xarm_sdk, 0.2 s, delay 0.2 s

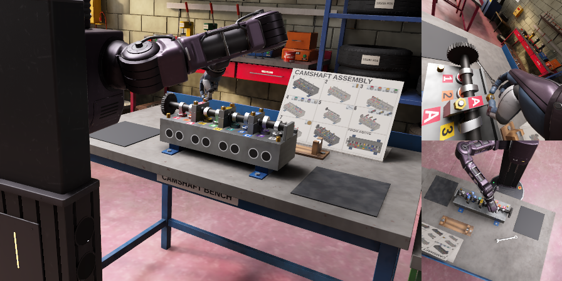R 533 -120 163, 0 1 -100, 80 60 0, 3, tips 9 29 91, 16 50 92, 6 37 53, -9 36 47, -18 35 42. Base. Camera -676 -611 445, 89 34 -31, 37 -93 5
arm.set_servo_cartesian([532.8, -120.2, 163.0, 179.9, -0.3, 127.1])
arm.set_gripper_position(27)
arm.move_thumb(9.0, 28.7, 90.9)
arm.move_index(16.4, 50.3, 92.1)
arm.move_middle(5.8, 37.4, 53.1)
arm.move_ring(-8.6, 35.9, 47.1)
arm.move_little(-18.4, 35.3, 42.4)
base.move(0.0, 0.0, 0.0)

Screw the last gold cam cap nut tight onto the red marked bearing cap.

arm.set_servo_cartesian([533.8, -121.9, 162.8, 179.9, -0.3, 126.6])
arm.set_gripper_position(324)
arm.move_thumb(10.4, 6.6, 93.2)
arm.move_index(13.3, 75.2, 95.5)
arm.move_middle(5.8, 36.4, 58.1)
arm.move_ring(-8.6, 34.9, 50.6)
arm.move_little(-18.4, 33.8, 44.9)
base.move(0.0, 0.1, 0.0)
